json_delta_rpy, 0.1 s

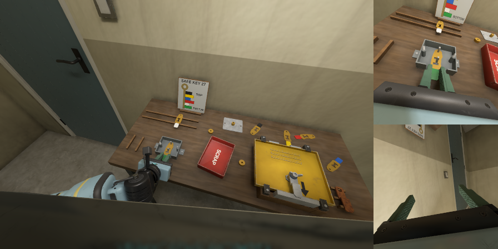R 448 -107 1419, 70 62 -36, -69 72 -9, 110. L 416 119 869, 82 -16 -55, -19 -98 0, 19. Base. Camera 116 6 1421, 66 5 -75, 7 -100 0

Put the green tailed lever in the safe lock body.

{"left": {"grip": 0.31}}
